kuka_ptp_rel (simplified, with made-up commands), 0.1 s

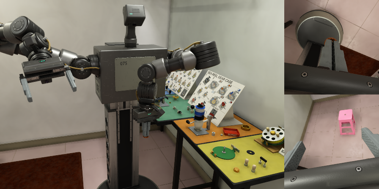R joints 3 112 24 136 -47 -8 -36, 494 -384 436, 84 19 -50, 17 -98 -9, 110. L joints 106 -7 -102 122 -69 6 46, 332 -20 143, 0 -1 -100, 14 -99 1, 3. Torso joints 724. Base. Camera 1129 -363 642, -87 35 -34, 37 93 2

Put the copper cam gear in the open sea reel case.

R: PTP_REL {A1 0.92, A2 -0.39, A3 -0.12, A4 0.41, A5 -0.60, A6 0.20, A7 0.19}
L: PTP_REL {A1 0.16, A2 -0.24, A3 0.19, A4 0.40, A5 -0.08, A6 -0.08, A7 0.65}
L: GRIP(0.0)
SET_base({forward -6.9, left 0.0, turn_left -0.06})
